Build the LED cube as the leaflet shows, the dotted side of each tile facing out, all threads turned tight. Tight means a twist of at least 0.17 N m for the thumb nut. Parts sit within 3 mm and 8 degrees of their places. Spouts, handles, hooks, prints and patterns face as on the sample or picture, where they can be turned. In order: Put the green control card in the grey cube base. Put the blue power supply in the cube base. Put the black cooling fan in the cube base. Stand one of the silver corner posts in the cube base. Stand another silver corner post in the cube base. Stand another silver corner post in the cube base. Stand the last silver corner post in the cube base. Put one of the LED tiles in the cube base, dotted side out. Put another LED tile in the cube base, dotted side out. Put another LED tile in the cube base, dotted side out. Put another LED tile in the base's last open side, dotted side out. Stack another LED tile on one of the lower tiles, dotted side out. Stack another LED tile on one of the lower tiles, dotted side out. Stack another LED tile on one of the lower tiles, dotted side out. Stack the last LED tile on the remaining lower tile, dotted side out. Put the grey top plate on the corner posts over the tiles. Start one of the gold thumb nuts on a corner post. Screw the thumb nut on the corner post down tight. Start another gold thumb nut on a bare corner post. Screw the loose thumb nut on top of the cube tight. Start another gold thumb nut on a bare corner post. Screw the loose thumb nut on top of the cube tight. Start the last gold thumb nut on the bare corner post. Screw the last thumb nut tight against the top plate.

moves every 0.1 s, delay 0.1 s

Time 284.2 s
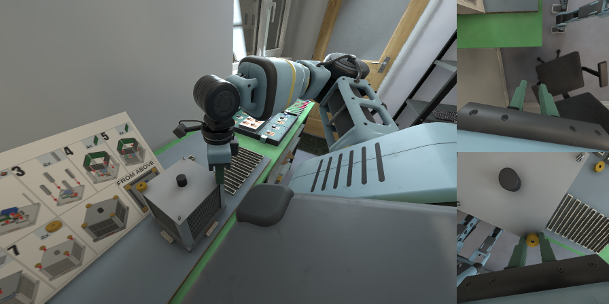C538 R495578323500600501503499600024e566522353 L402552184501600500565499424026e414532117 E445538

R500501501500556500500
R500501501500560500500
R500501501500561500500e501499500
R501501502500561500500
R501501502500561500500
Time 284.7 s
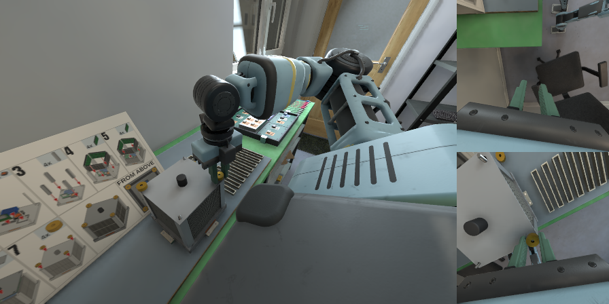C538 R495578323500600501589500545024e566520352 L402552184501600500565499424026e414532117 E445538

R501501502500562500500
R501501502500562500500
R502501502500561500500e502498499
R502501502500561500500
R503501502500562500500
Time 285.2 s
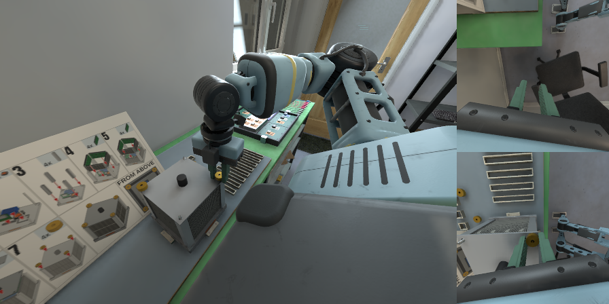C538 R495578323499600500580501440024e567517351 L402552184501600500565499424026e414532117 E445538

R503501502500562499500
R503501502500561499500e500496498
R503501501500561499500
R503501501500561499500
R503501501500562499500e501496499
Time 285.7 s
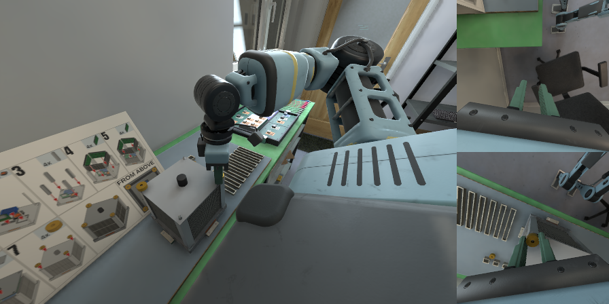C538 R495578323499600501480500402024e567514350 L402552184501600500565499424026e414532117 E445538

R503501500500562499500
R503501500499561499500
R503501500499561500500
R503500500499561500500
R502500500499561500500e500492496
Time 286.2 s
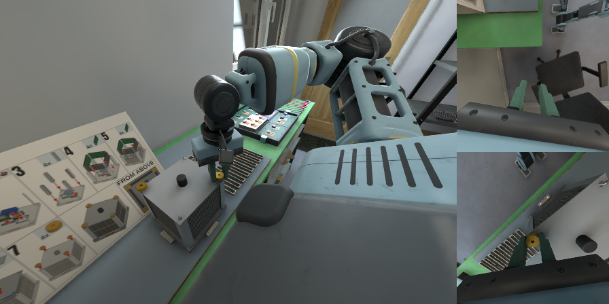C538 R495578324499600501403499475024e567510348 L402552184501600500565499424026e414532117 E445538

R502500499499561500500
R502500499500561500500
R501500499500561500500e499491495
R501500500500554500500
R501500500499543500500
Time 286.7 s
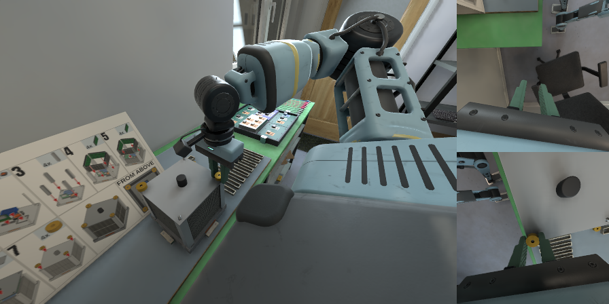C538 R495578324500600501432499574024e566505346 L402552184501600500565499424026e414532116 E445538

R501500500500525500500
R500500500500510500500
hold
R500500500
R500500500500500500510
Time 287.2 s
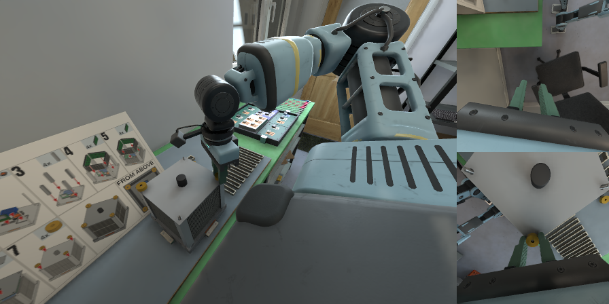C538 R495578324500600501451499587023e566503345 L402552184501600500565499424026e414532116 E445538

hold
hold
hold
R500500500500498500500
R500500500500487500500
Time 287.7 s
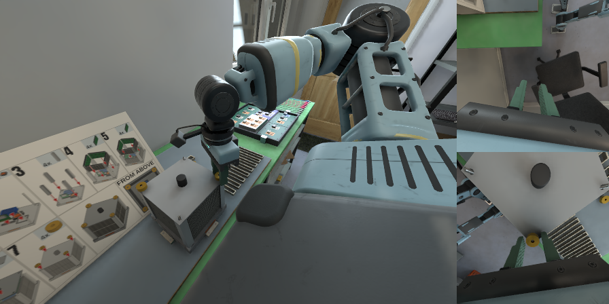C538 R495578324500600501450499587033e566503345 L402552184501600500565499424026e414532116 E445538

R500500500500473500500
R500500500500458500500
R500500500500448500500
R500501500500444500500
R500500500500443500500
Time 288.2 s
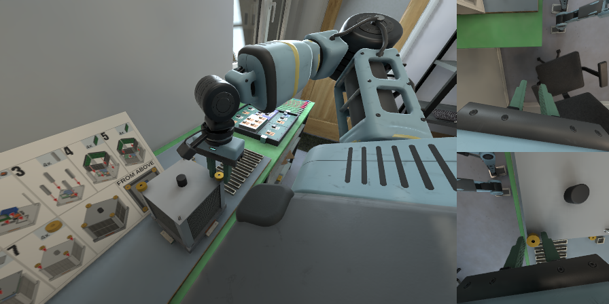C538 R495578324499600500404499528033e567507347 L402552184501600500565499424026e414532116 E445538

R500500500500443500500e500511505
R500500500501443500500
R500501500501442500500
R500500500500442499500
R501500500500443499500e500509504
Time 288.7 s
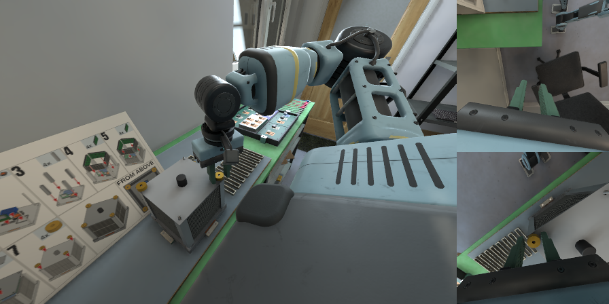C538 R495578324500600501429500429033e567511349 L402552184501600500565499424026e414532116 E445538

R500500500500443500500
R500500500500442500500
R500500500500442500500
R500500500500443500500
R500500500500444500497e499508503
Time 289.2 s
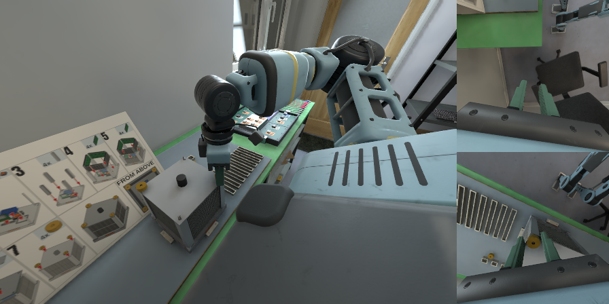C538 R495578324500600500517500401033e567515350 L402552184501600500565499424026e414532117 E445538

R500500500501451500500
R500500500501461500470
R500500500500477500500
hold
hold
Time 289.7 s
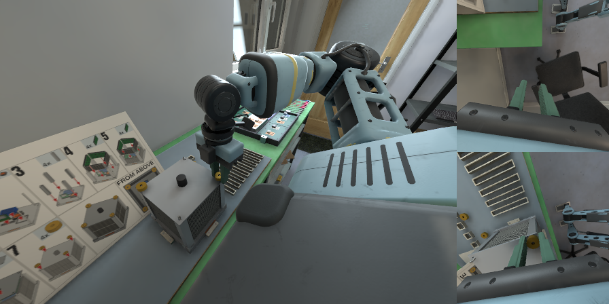C538 R495578324499600501575501434024e567517351 L402552184501600500565499424026e414532116 E445538

R500500499500501500500
R500500499500512500500
R500500499500526500500
R500500499500540500500
R500500500499550500500e500498499
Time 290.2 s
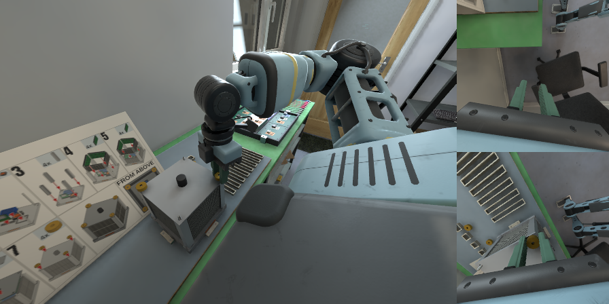C538 R495578324500600501548501413024e567515350 L402552184501600500565499424026e414532116 E445538

R500500500499555500500
R500500501500556500500
R500500501500556500500
R500500501500557500500e500495498
R500500502500557500500
